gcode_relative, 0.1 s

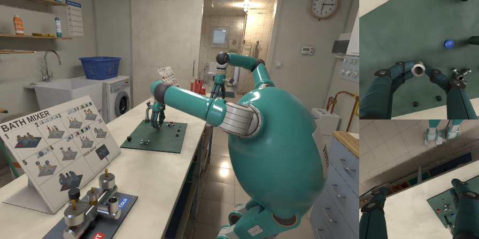R 345 -239 201, 0 -1 -100, 4 100 -1, 126, tips 0 -75 146, 12 74 147, -12 74 147. L 603 9 39, 0 3 -100, 2 -100 -3, 20, tips 0 19 145, 12 -17 147, -12 -18 146. Base. Camera -151 974 501, 50 -80 -33, -84 -54 5

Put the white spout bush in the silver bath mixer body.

T2 G91 G1 X0.0 Y0.1 Z5.3 A0.0 B0.0 C0.0 S4.3
